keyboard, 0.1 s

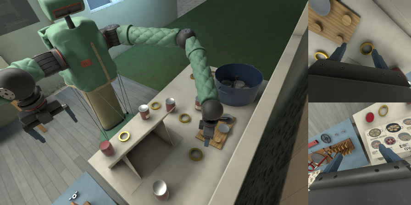R -410 416 338, 0 100 0, 75 0 66, 110. L 171 720 441, 0 100 0, -33 0 -94, 76. Base. Camera 1621, -10 70 71, 99 14 0

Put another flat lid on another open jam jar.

L> d20 f2 w18 q1
